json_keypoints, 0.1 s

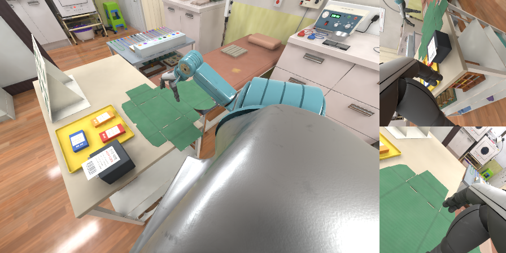R 449 -501 124, 10 0 -100, 95 -31 9, 96, tips 15 -12 123, 21 106 124, 4 106 125. L 437 238 153, 44 0 -90, -3 100 -1, 96, tips 15 12 123, 21 -106 124, 4 -106 125. Base. Head -62 52. Camera 110 -66 556, 29 -54 -79, -88 -47 0
{"right": {"points": [436.8, -501.3, 243.0, 393.9, -483.4, 118.1, 503.7, -519.2, 129.1], "thumb": [15.0, -12.0, 123.1], "index": [21.2, 105.6, 124.2], "middle": [4.0, 106.3, 125.3]}, "left": {"points": [384.6, 238.1, 260.4, 435.5, 296.0, 151.7, 438.7, 180.0, 153.4], "thumb": [15.2, 12.0, 123.1], "index": [21.2, -105.7, 124.2], "middle": [4.1, -106.2, 125.3]}, "base": [0.0, 0.0, 0.000], "head": [-1.085, 0.910]}

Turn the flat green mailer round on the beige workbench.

{"right": {"points": [477.7, -526.5, 215.1, 435.9, -506.4, 90.1, 542.2, -551.5, 101.1]}, "left": {"points": [384.7, 238.2, 260.1, 435.5, 295.9, 151.3, 438.7, 180.0, 153.1]}}
